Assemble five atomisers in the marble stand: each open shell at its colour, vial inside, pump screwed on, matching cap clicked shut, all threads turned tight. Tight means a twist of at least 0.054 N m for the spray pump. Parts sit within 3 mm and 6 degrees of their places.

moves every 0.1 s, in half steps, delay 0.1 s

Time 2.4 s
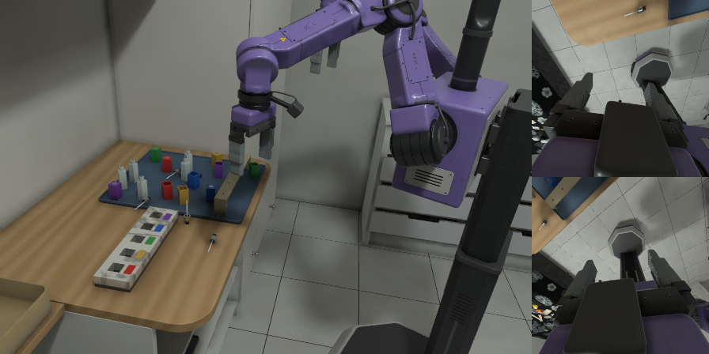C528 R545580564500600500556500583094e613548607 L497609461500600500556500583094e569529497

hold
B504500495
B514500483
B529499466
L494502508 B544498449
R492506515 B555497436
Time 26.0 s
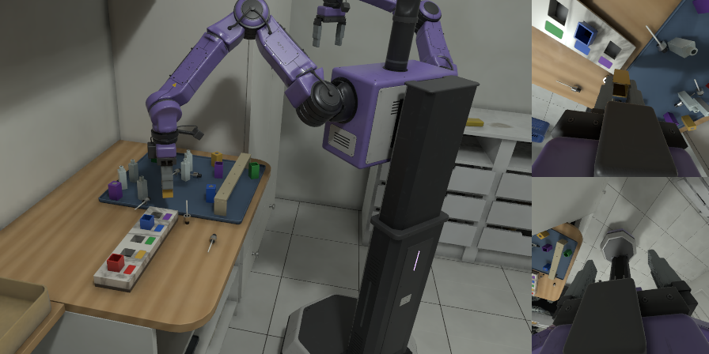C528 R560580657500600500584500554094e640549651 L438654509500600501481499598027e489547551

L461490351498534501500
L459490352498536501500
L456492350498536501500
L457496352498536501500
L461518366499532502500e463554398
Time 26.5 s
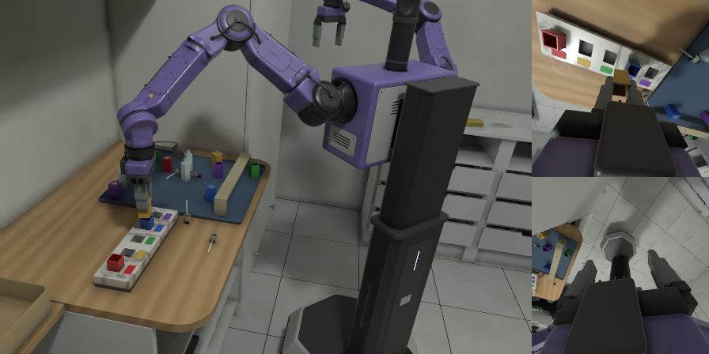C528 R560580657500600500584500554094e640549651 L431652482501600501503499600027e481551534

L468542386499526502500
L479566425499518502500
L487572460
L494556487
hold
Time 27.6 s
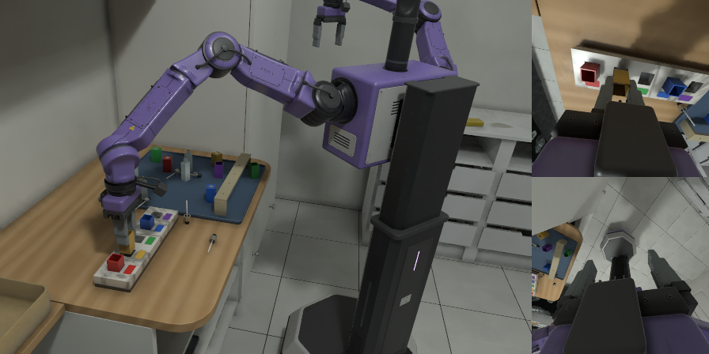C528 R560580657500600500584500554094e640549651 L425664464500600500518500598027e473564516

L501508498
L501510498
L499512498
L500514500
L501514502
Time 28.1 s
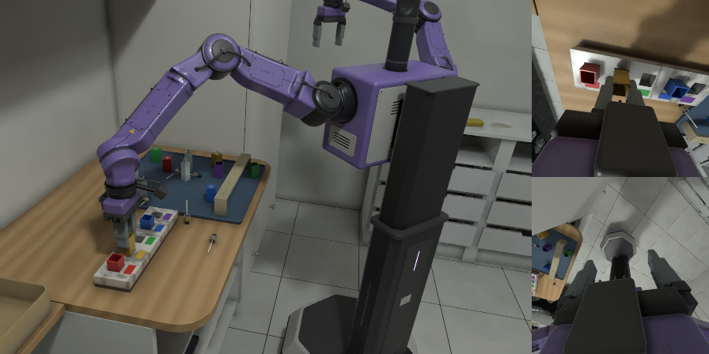C528 R560580657500600500584500554094e640549651 L425666464500600500518500598027e473565515

L501516502
L500514500
L500516500
L500514500
L500514500
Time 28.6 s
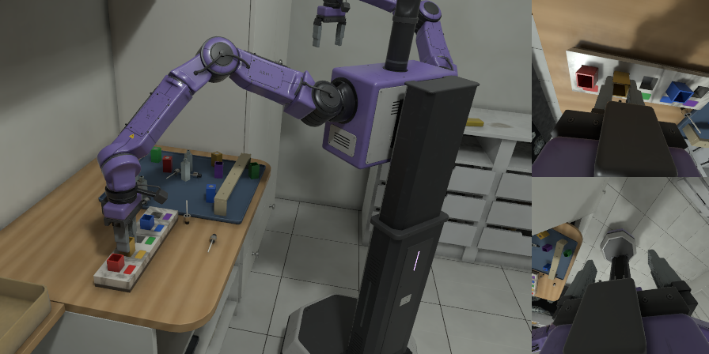C528 R560580657500600500584500554094e640549651 L425669464500600500518500598027e473566515

L500514500
hold
hold
hold
L500502500500500500512
hold
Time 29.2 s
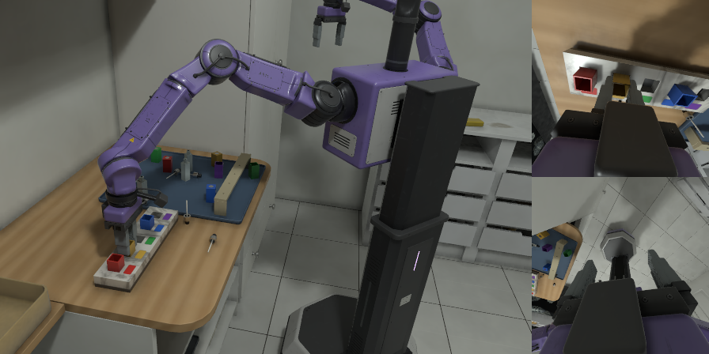C528 R560580657500600500584500554094e640549651 L425671464500600500518500598027e472568514

hold
hold
L502496499
L502478499
L503454503
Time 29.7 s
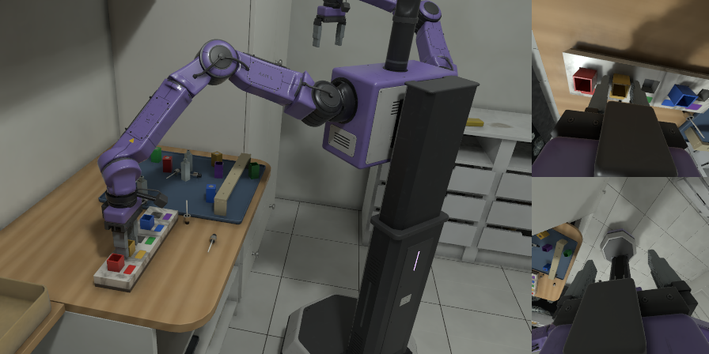C528 R560580657500600500584500554094e640549651 L425671464500600500518500598039e472567514

L509432526500498500503
L520422557
L532438593500496500500e527432584
L542464615500494500500e531438595
L549486632501492498500
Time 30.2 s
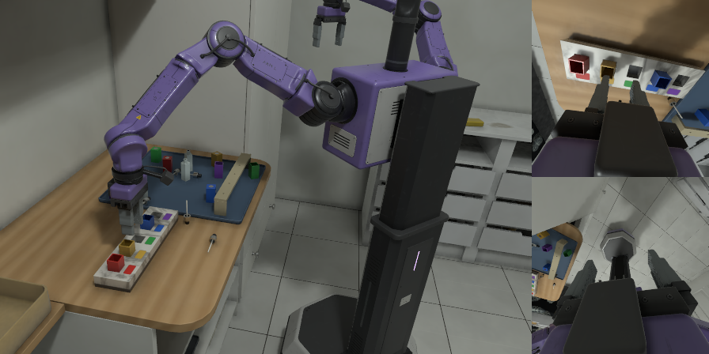C528 R560580657500600500584500554094e640549651 L429659475499600500516501599039e477556526

L551498637501492498500
L551502637501492498500
L551502639
L553502639500494500500e552468591
L553500639500494500500e556472590
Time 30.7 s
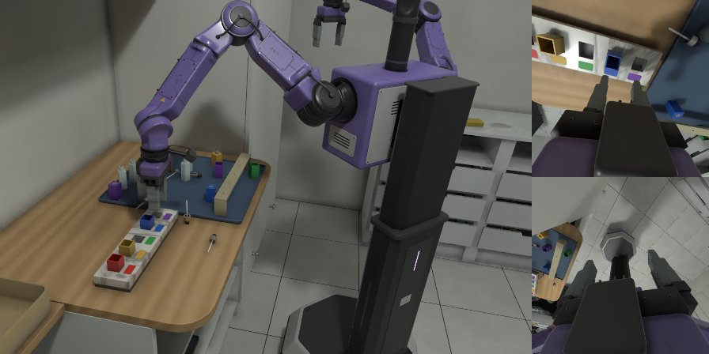C528 R560580657500600500584500554094e640549651 L439658502500600500511500599042e486547544

L553500639500492500500e560478587
L551502637501492498500e564480582
L551502637501492498500e569484576
L551502637e572488573
L551500637502494499500e576490570
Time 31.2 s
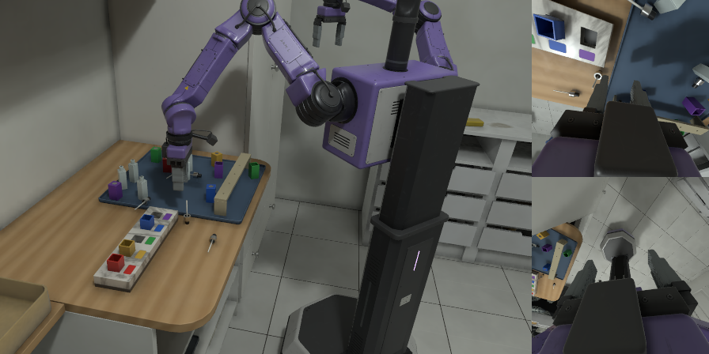C528 R560580657500600500584500554094e640550651 L450659529500600499506501600042e499543561

L551500639502494499500
L551500639502492499500
L551502639502492499500
L551502637502492499500
L551502637502494499500e572500536
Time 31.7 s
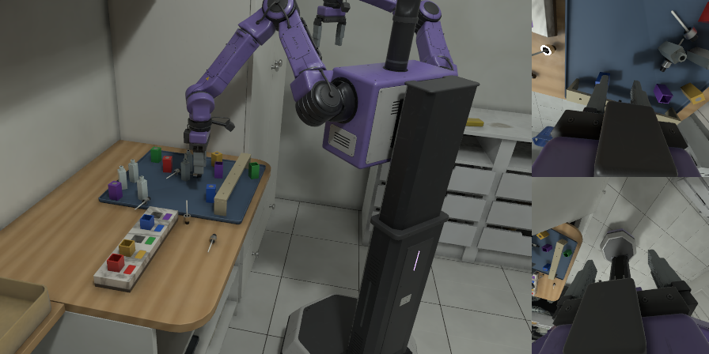C528 R560580657500600500584500554094e640549651 L460659556500600500501500600042e515542573

L549502640502494499500e559494517
L548504636502494499500e540488503
L539520610502494499500e509492495
L525536576e482502495
L514536542e472506495
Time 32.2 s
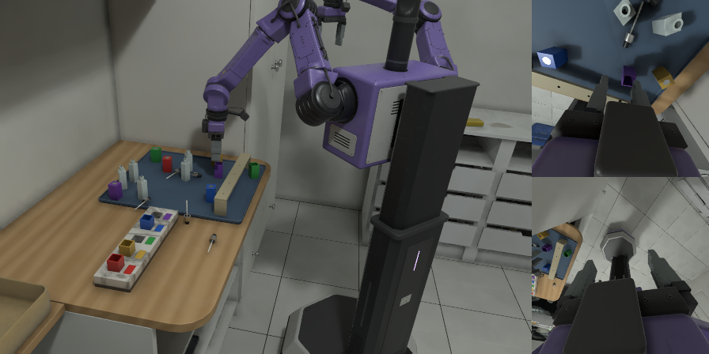C528 R560580657500600500584500554094e640549651 L469661580500600500497500600042e522542575

Le478506496
hold
L501502502
hold
hold
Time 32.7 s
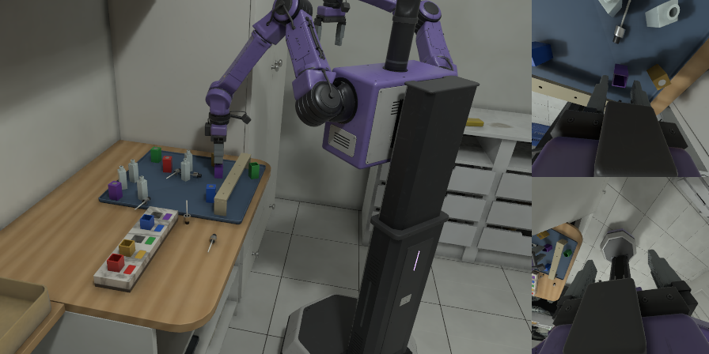C528 R560580657500600500584500554094e640549651 L470664582500600500497500600042e520542575

L500516500500498500500
L500532500
L500544500
L500544500
L500532500
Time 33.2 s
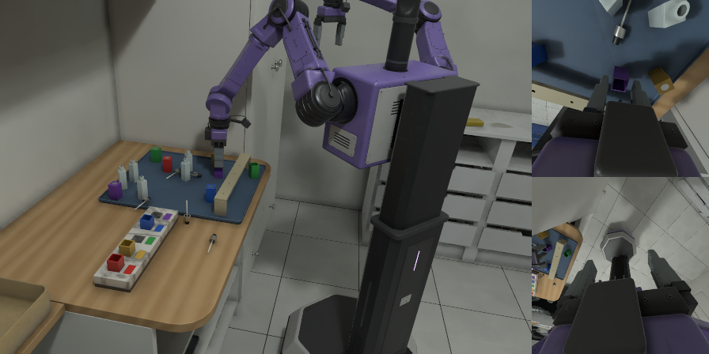C528 R560580657500600500584500554094e640549651 L469670582500600500496500600042e516545576

hold
L500506500500500500500
L500500500500500500479
hold
hold
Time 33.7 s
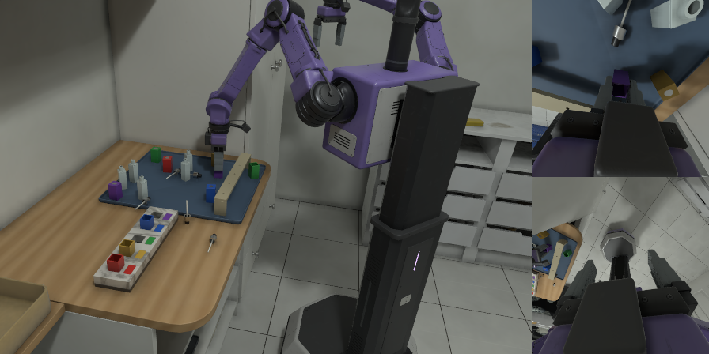C528 R560580657500600500584500554094e640549651 L469672582500600500496500600027e514546577

hold
L499496498
L499476496500500500493
L494454487500500500504
L480440458500504500500
L465444425500506500500
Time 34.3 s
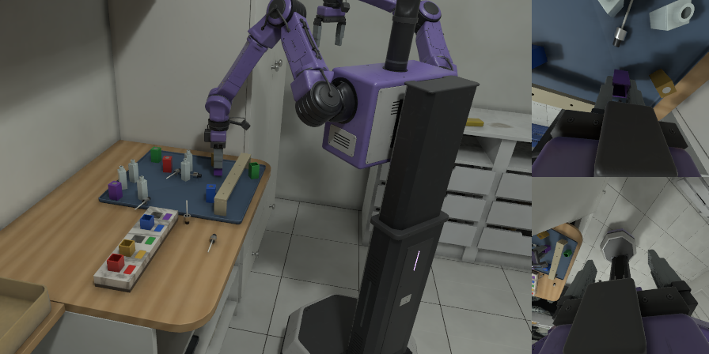C528 R560580657500600500584500554094e640549651 L469667581500600500496500600027e517543574

L451460391500508500500
L442476375500510500500e449480444
L438488368498510501500e440490442
L438492366498512501500e436496441
L438492368498512501500e436500435
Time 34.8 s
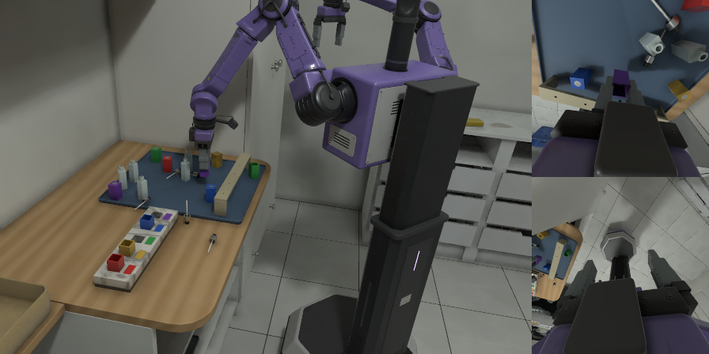C528 R560580657500600500584500554094e640549651 L457661558500600501503499600027e507539562

L438492366498512501500
L438494366498510501500
L436494366498510501500
L436492366498510501500
L436492366500512500500
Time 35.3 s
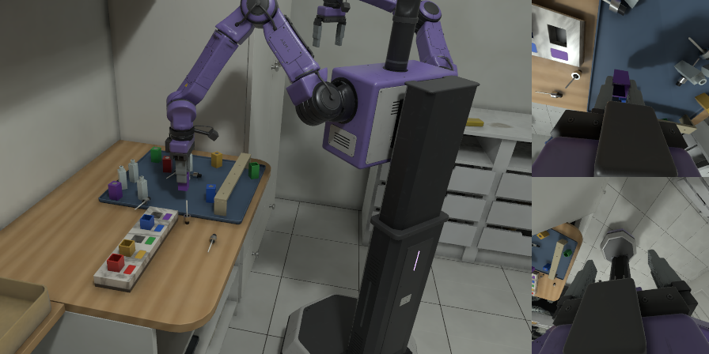C528 R560580657500600500584500554094e640550651 L445660531500600500510500599027e495540548

L438492366500512500500
L441498371500512500500
L453516397
L468534430499506502500e460536461
L484534465e472530483
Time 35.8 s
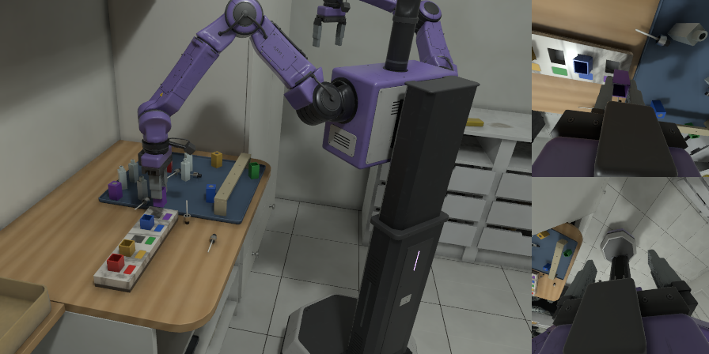C528 R560580656500600500584500554094e640549651 L434661508501600501517499598027e485545533

Le484518496
L498508499
hold
hold
hold
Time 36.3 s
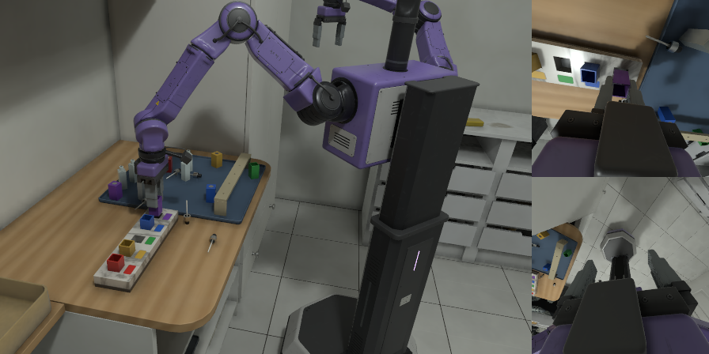C528 R560580657500600500584500554094e640549651 L433664507500600500518500598027e483547533

L500502500
L500504500
L502508499
L502510499
L500512500
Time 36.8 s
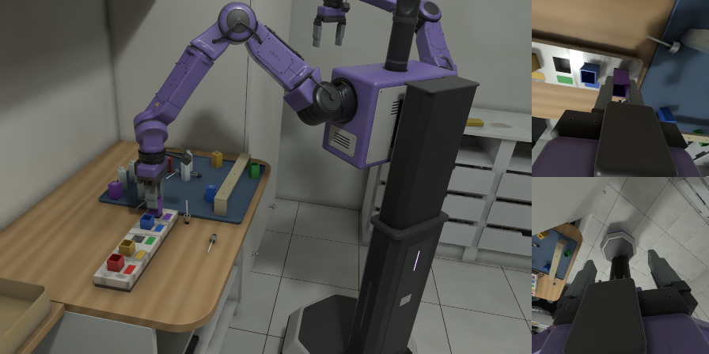C528 R560580657500600500584500554094e640549651 L433665507500600500518500598027e483548533

L500514500
L500514500
L500514500
L500514500
L500514500
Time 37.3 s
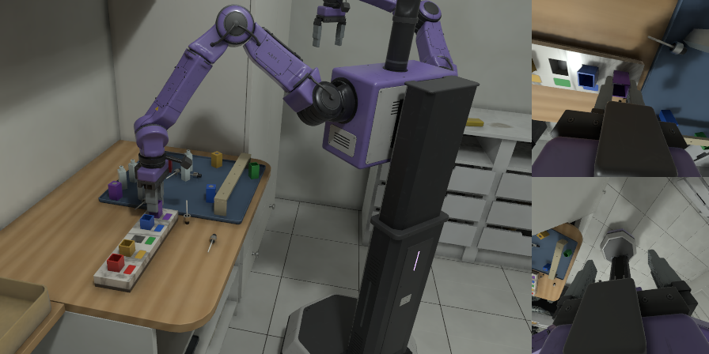C528 R560580657500600500584500554094e640549651 L433668507500600500518500598027e481549532

L500516500
L500516500
L500514500
L502510499
hold
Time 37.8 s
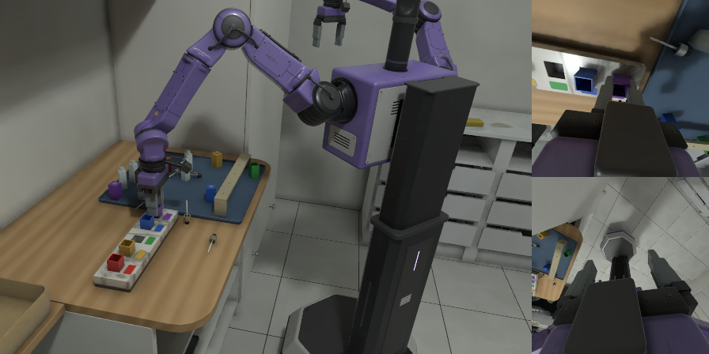C528 R560580657500600500584500554094e640549651 L433671507500600500518500598027e480551531

hold
hold
L502504499499500498512
hold
L500502500
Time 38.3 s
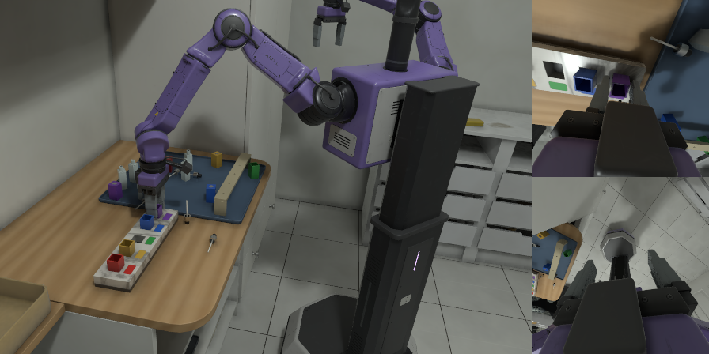C528 R560580657500600500584500554094e640550651 L433672507500600500518500598039e480551531

hold
L500496500
L501476502
L503452503500498500500
L519430522500494500500
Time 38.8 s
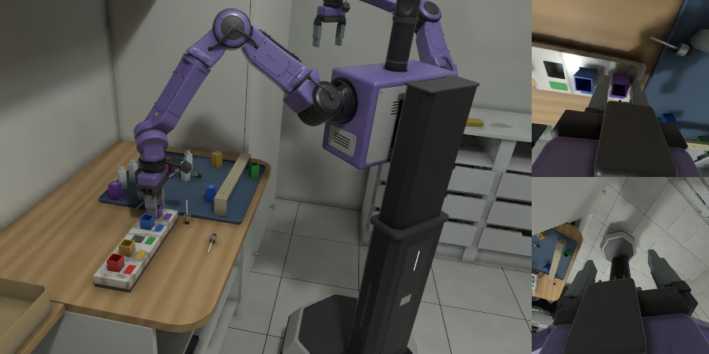C528 R560580657500600500584500554094e640549651 L433670507500600500518500598039e480551532

L538422546500490500500
L564440574500484500500
L580464594500480500500
L592488607500478500500
L595498611499478498500
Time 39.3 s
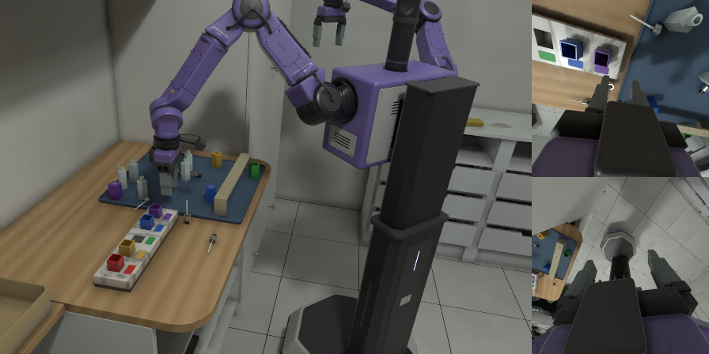C528 R560580657500600500584500554094e640549651 L445658520500600500508500600039e494539542

L596502612499478498500
L596502612499476498500e574478571
L598502612502476499500e579482569
L598502612502476499500e585486566
L598502612502476499500e589488560
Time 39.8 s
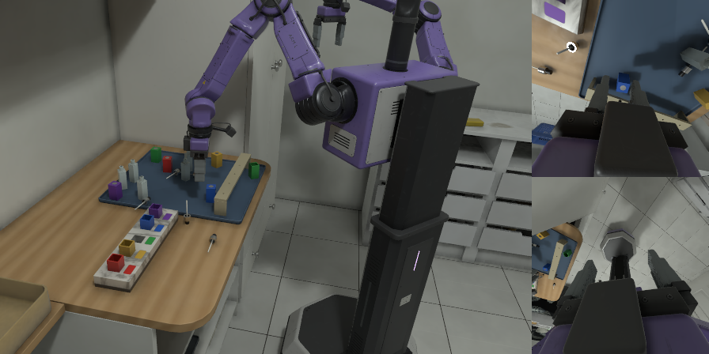C528 R560580657500600500584500554094e640549651 L464658542500600500492500600039e509534556

L596500612502478499500
L596500612502478499500
L596500614501478498500
L598502614501476498500e591498529
L598502614501476498500e578496513
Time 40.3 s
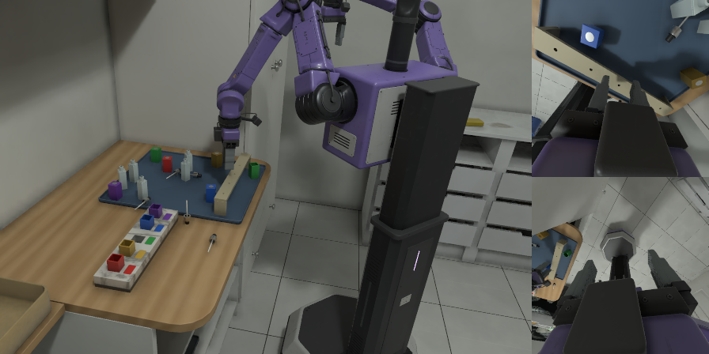C528 R560580657500600500584500554094e640549651 L483658564500600499476500597039e529533566

L598504612502476499500e564492499
L593504609502478499500e548492495
L575520589502482499500e513500501
L552536567501488498500e478508510
L529538538501492498500e464510512
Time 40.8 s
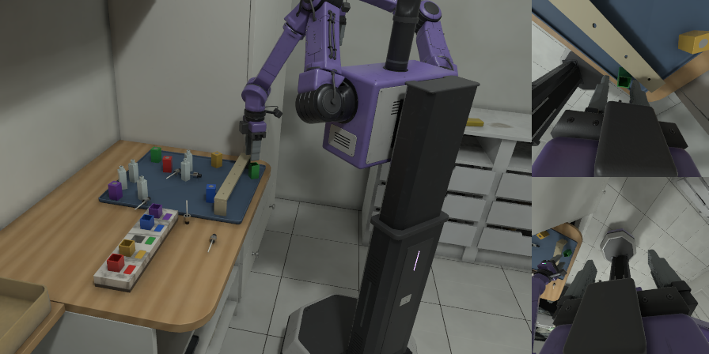C528 R560580657500600500584500554094e640549651 L499661583499600499463501593039e537533567

hold
hold
hold
hold
hold
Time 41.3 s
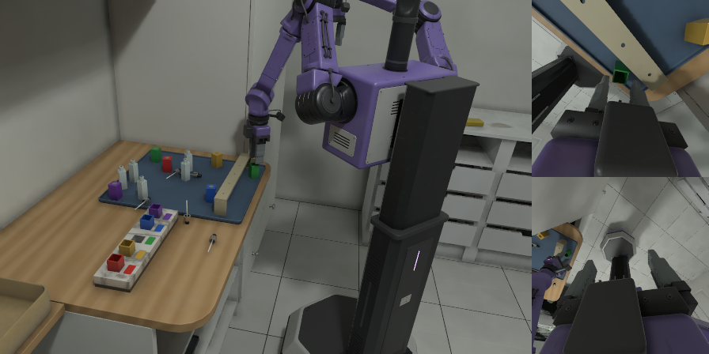C528 R560580657500600500584500554094e640549651 L501664585500600500461500592039e534534568

L500516500500498500500
L500532500500496500500
L500544500
L500546500
L500532500
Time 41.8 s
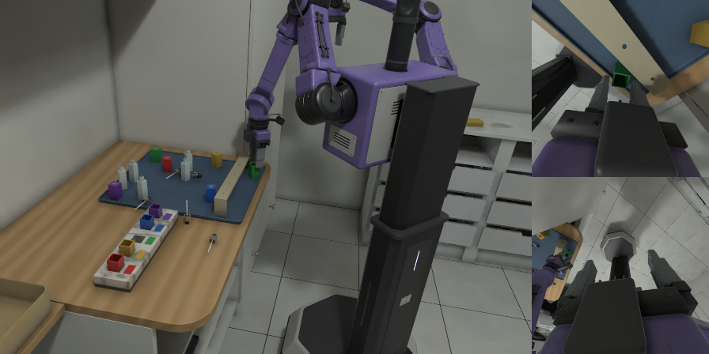C528 R560580657500600500584500554094e640549651 L501670585500600500459501591039e529537571

L500518500
hold
L500500500500500500482
hold
L500500500
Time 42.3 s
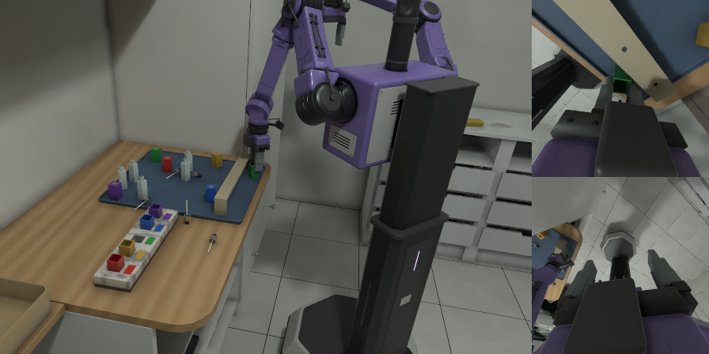C528 R560580657500600500584500554094e640549651 L501672585500600500459500591027e526538572

hold
L500500500500500500493
L500500500500500500504
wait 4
L500474500
L499446498
L496406495502498499500e568446439
L491384484500496500500e569438412
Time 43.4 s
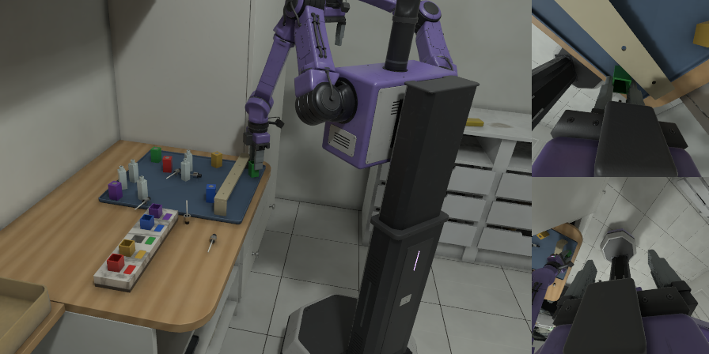C528 R560580657500600500584500554094e640549651 L501669586500600500459500591027e529537571

L471382462500488500500e552442404
L445400438500482500500e533456418
L417434419500476500500e496474447
L399464412500472500500e465490472
L397484400498470501500e449498487
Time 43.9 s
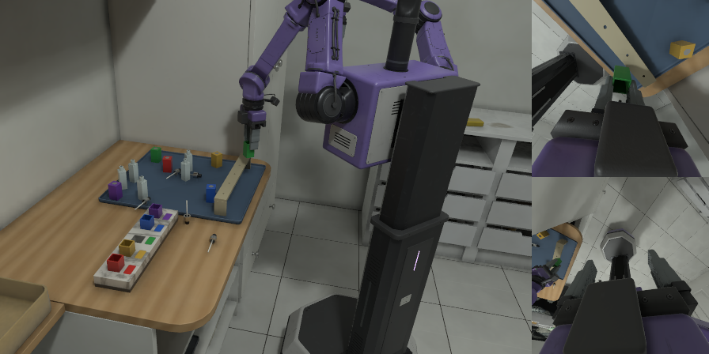C528 R560580657500600500584500554094e640549651 L492648576500600501451499587027e537526554

L404494388498470501500e444502486
L419496373496470501500e447500480
L431496365498468501500e448498471
L441496361498468501500e450502477
L442496360498466501500e450506483
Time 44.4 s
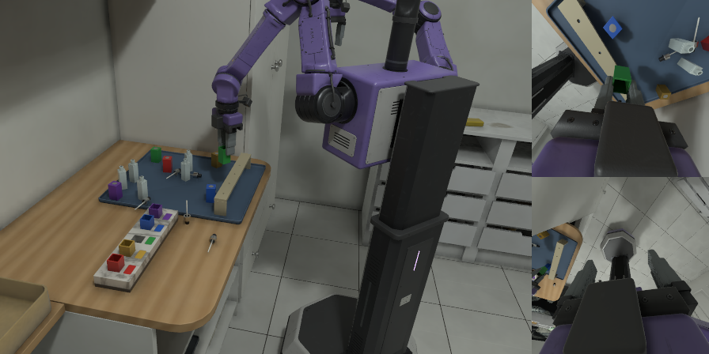C528 R560580657500600500584500554094e640550651 L476646556501600501435500576027e527526550

L435496364496466501500e442512491
L426496369496466501500e432516488
L418496371496468501500e423520478
L416496370498468501500e418522467
L414496370499468502500
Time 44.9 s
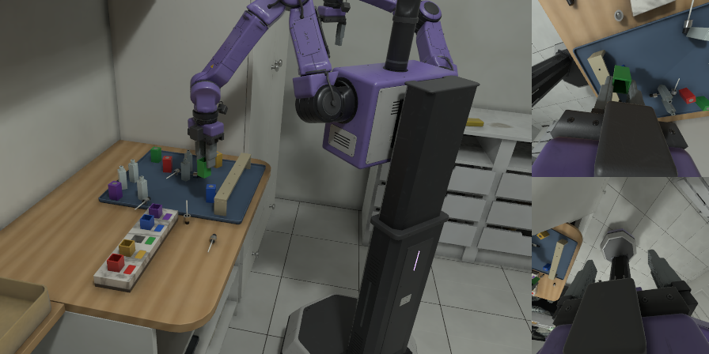C528 R560580657500600500584500554094e640550651 L461645528501600501419500558027e512528544

L414496370499466502500
L415496372498466501500
L415496372496466501500
L414496370496468501500
L415498372496468501500
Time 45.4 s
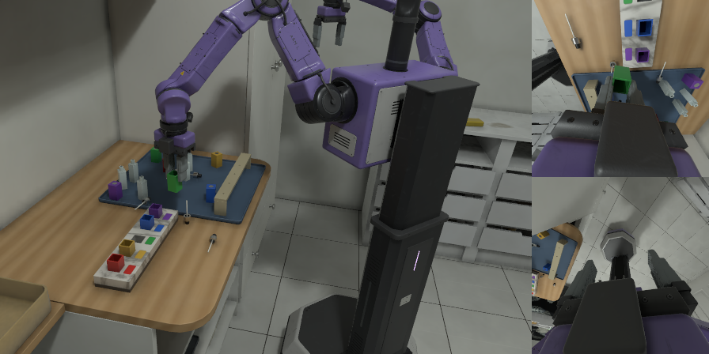C528 R560580657500600500584500554094e640549651 L444644504501600501408500538027e497535534

L420514377498468501500
L427534387498470501500
L445566416499478502500
L464592444499486502500
L482600472
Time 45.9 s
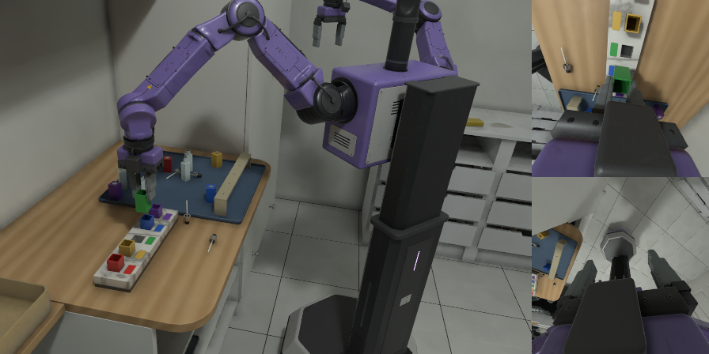C528 R560580657500600500584500554094e640549651 L430650483501600501402501520027e483547522

L492590488
L497560497
L499532498
hold
hold
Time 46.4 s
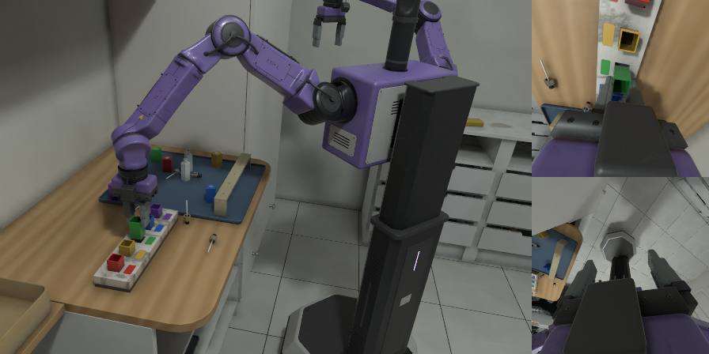C528 R560580657500600500584500554094e640549651 L428664480500600500402500518027e478554518

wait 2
L502502499
L500504500
L500506500
L500508500
L500512500
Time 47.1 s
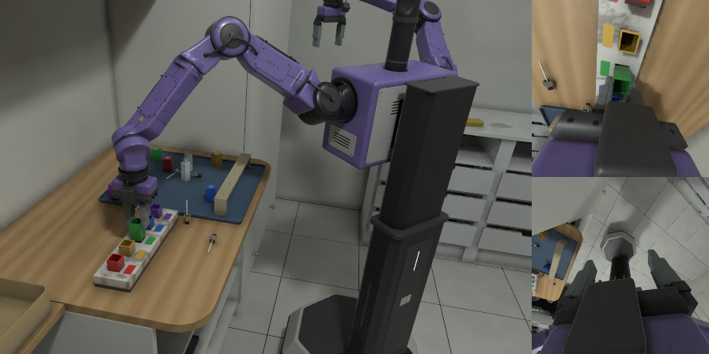C528 R560580657500600500584500554094e640549651 L428665480500600500402500518027e478554518

L500514500
L500514500
L500514500
L500514500
L502516499
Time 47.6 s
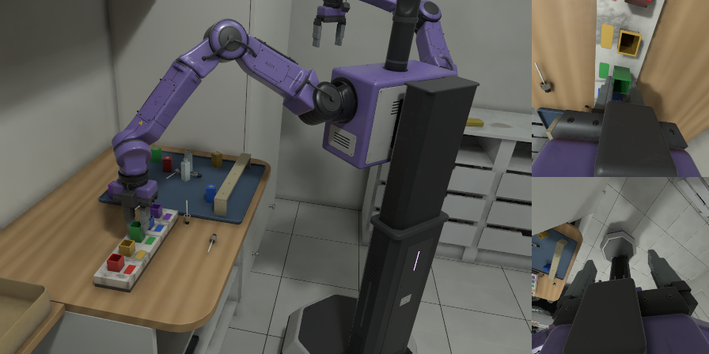C528 R560580657500600500584500554094e640549651 L428668480500600500402500518027e477556518

L502516499
L502516499
L500514500
hold
hold
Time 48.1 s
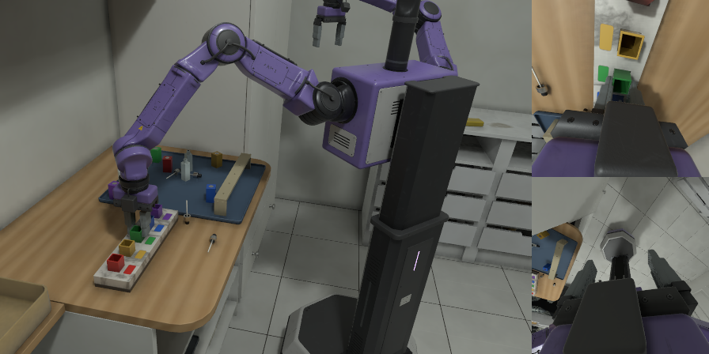C528 R560580657500600500584500554094e640549651 L428671480500600500402500518027e476558517

hold
L501502502500500500512
hold
hold
L500500500
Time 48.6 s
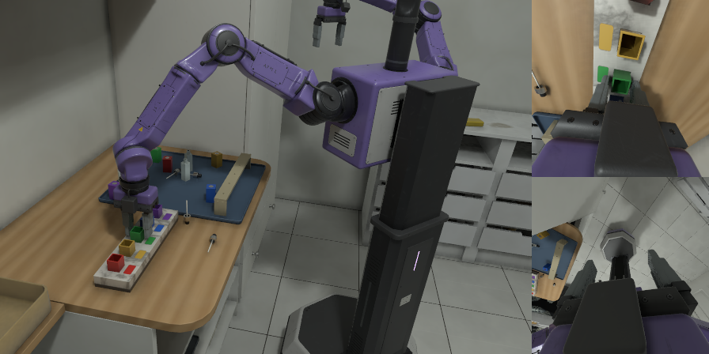C528 R560580657500600500584500554094e640549651 L428671480500600500402500518039e476558517

L500488500
L500462500
L497436513500504500496
L491418544500510500500
L485422581500516500500
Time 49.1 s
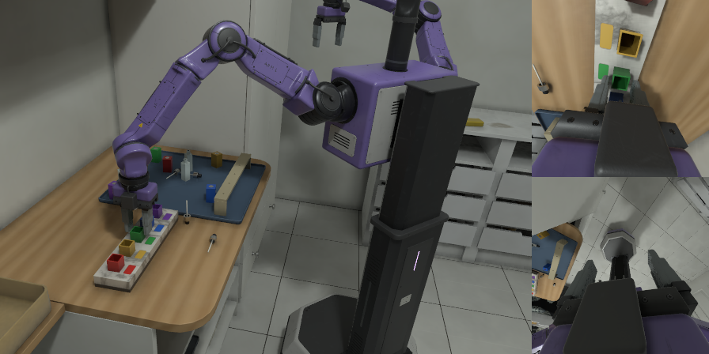C528 R560580657500600500584500554094e640549651 L428666481500600500402500519035e479553519

L476442615500522500500
L471466635500526500500
L468480646499528498500
L468486648499528498500
L468486648500530500500
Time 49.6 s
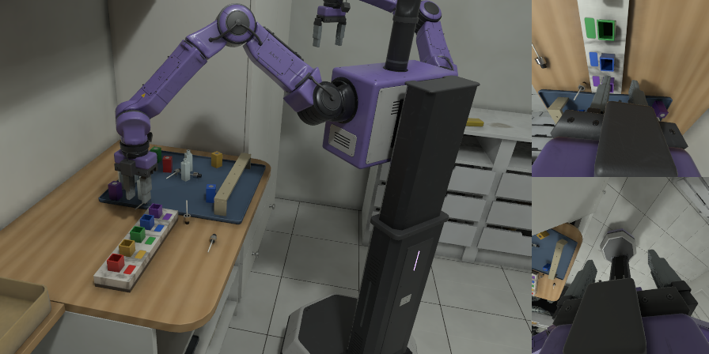C528 R560580657500600500584500554094e640549651 L423656504500600500406500534035e483548533

L468486648502530499500
L469486650502530499500
L473496634502526499500
L478520601500518500500
L489534563500512500500
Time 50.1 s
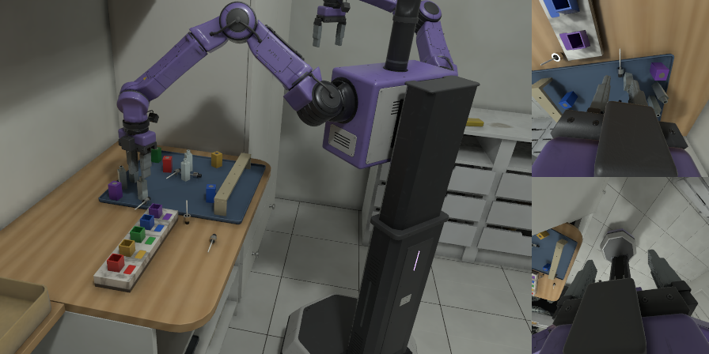C528 R560580657500600500584500554094e640549651 L417654533500600500414500552035e484549545

L494532531
hold
hold
hold
hold
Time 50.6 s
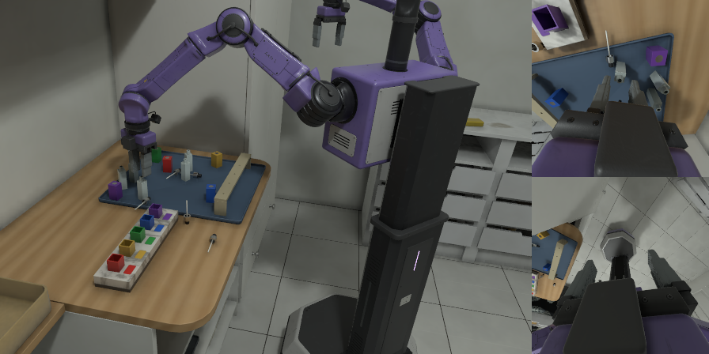C528 R560580657500600500584500554094e640549651 L416658539500600500416501555035e482552546

L501518498
L501538498
L501554498
L500554500
L500540500
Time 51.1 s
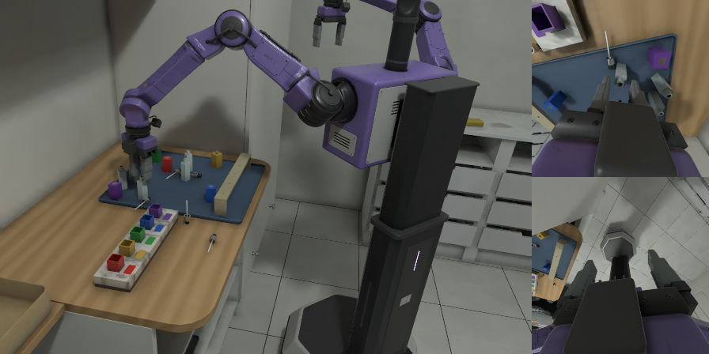C528 R560580657500600500584500554094e640549651 L416664539500600500416501555035e480556546

hold
hold
L502500499501500502479
hold
hold
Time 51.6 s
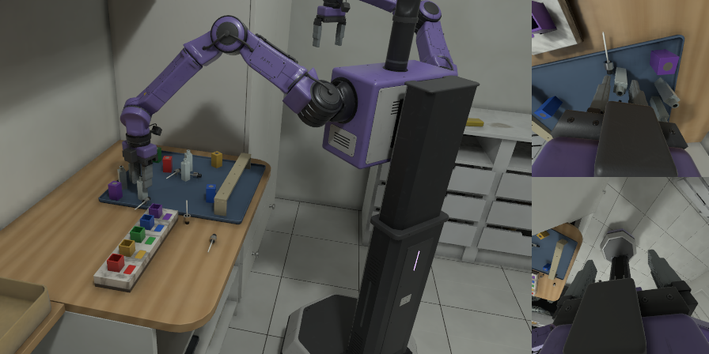C528 R560580657500600500584500554094e640549651 L416668539500600500416500555021e479557546

hold
L500496500
L499474496500498500493
L500448485500498500504
L504434449500492500500
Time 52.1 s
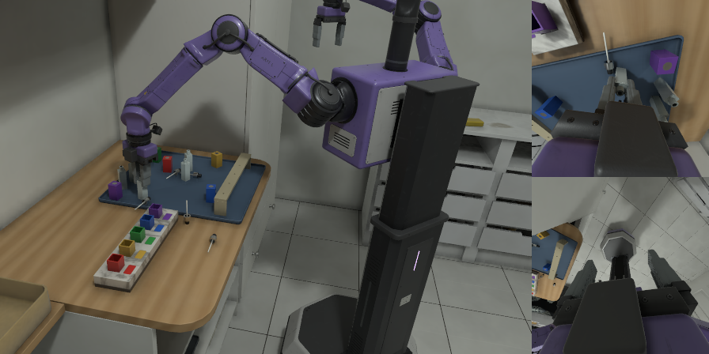C528 R560580657500600500584500554094e640549651 L416666538500600500416500554020e479556546

L508436409500488500500
L513452374499484498500e508472448
L512466356499482498500e500482440
L513478347499482498500e497492437
L513480345500480500500
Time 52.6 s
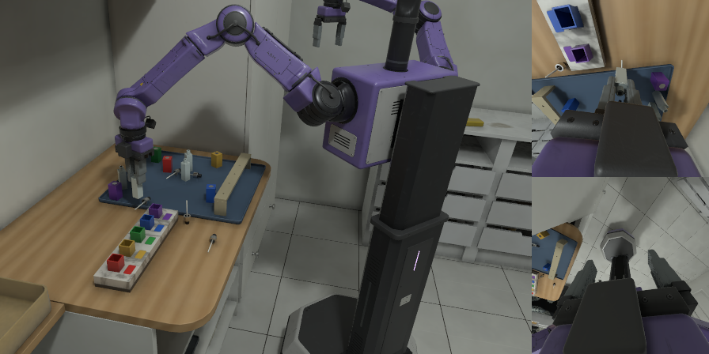C528 R560580657500600500584500554094e640549651 L418655519500600500412500547020e482550538

L513482347500480500500
L513480347500480500500
L513480347500480500500
L513480347498482501500
L513482347498482501500
